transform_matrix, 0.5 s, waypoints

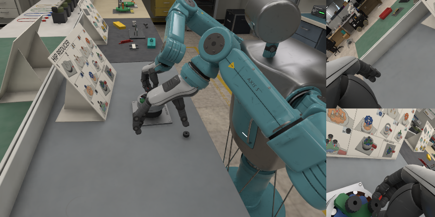R 526 -121 948, 0 -1 -100, 46 -89 1, 12, tips 8 34 123, 24 61 124, 6 59 124. L 540 233 1061, 1 0 -100, -100 0 -1, 96, tips 15 12 123, 21 -106 124, 4 -106 125. Base. Camera 620 642 1409, -16 -80 -58, -99 17 3
right matrix: 0.886 0.463 0.002 0.526 0.463 -0.886 -0.007 -0.121 -0.001 0.007 -1.000 0.948; gripper: 0.012; thumb: 0.008 0.034 0.123; index: 0.024 0.061 0.124; middle: 0.006 0.059 0.124
left matrix: 0.002 -1.000 0.006 0.540 -1.000 -0.002 -0.001 0.233 0.001 -0.006 -1.000 1.061; gripper: 0.096; thumb: 0.015 0.012 0.123; index: 0.021 -0.106 0.124; middle: 0.004 -0.106 0.125
base: 0.000 0.000 0.000

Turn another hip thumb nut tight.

right matrix: 0.890 0.455 0.000 0.527 0.455 -0.890 -0.002 -0.121 -0.001 0.001 -1.000 0.949; gripper: 0.000; thumb: 0.022 0.051 0.118; index: 0.023 0.053 0.122; middle: 0.006 0.055 0.122
left matrix: 0.001 -1.000 0.002 0.540 -1.000 -0.001 -0.001 0.232 0.001 -0.002 -1.000 1.061
base: 0.000 0.000 0.001
